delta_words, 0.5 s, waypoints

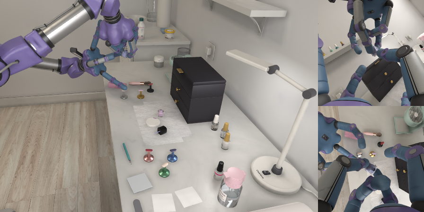R -118 356 984, 16 84 52, 83 18 -53, 21, tips 0 -19 178, 55 0 179, -2 21 182, 26 0 113. L -163 389 1020, 81 -43 -40, -46 -5 -89, 44, tips 0 32 179, 143 0 160, 0 -31 179, -146 0 157. Camera 608, 3 53 85, 100 -6 0

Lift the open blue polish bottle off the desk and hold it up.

R left 3 away 12 ccw 1 tipleft 1 close 15t500508496i500500500m500486493r500500500 L right 0 tipaway 0 open 1t500500500i503500497m500500500r499500500
